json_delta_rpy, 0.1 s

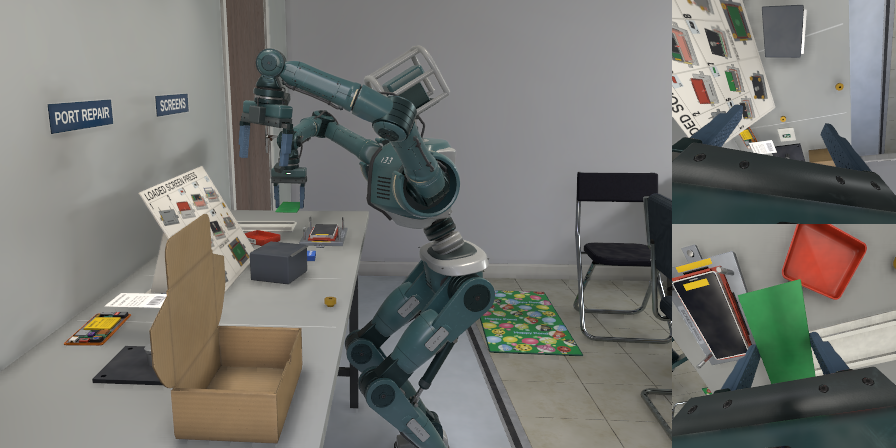R 386 -184 103, 1 0 -100, 97 -25 1, 70. L 493 375 331, 12 -2 -99, -72 69 -10, 110. Base. Camera 561 1782 504, -16 -96 -23, -99 17 -1

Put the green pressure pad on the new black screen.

{"right": {"position": {"x": -20.8, "y": 13.4, "z": -0.8}, "grip": 0.61}}
